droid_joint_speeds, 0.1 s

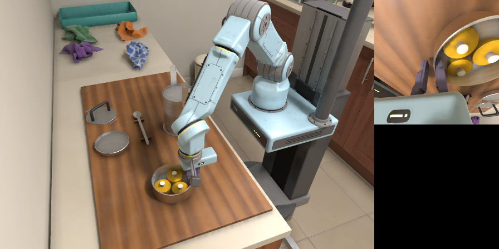R joints -34 45 -3 95 -8 46 107, 528 295 882, 0 0 -100, 100 0 0, 16. Torso joints 527. Base. Camera 730 831 1544, -27 -74 -62, -94 34 0

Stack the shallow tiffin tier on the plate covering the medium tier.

[0.00, 0.00, 0.00, 0.00, 0.00, 0.00, 0.00, 1.00, 0.000, 0.000, 0.000, 0.00]
